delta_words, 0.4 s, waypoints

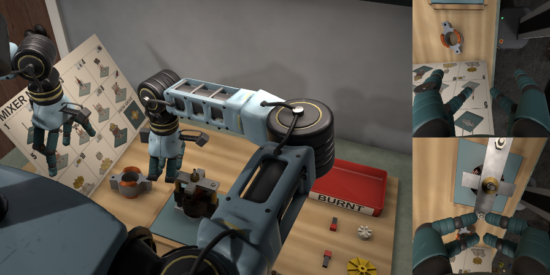R -93 636 641, 0 100 0, -17 0 -99, 10, tips 19 -13 108, 19 13 109, -19 10 108, -19 -10 108. L -314 569 655, 1 100 -1, -39 0 -92, 112, tips 19 64 132, 19 -71 129, -19 -24 131, -19 24 131. Base. Camera 780, -1 64 77, 100 1 0

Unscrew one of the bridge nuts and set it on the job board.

R right 13 up 1 away 15 cw 64 close 1t500500501i500500501m500502501r500498501 L right 0 tipaway 0t500500500i500500500m500500501r500500500 B500500500
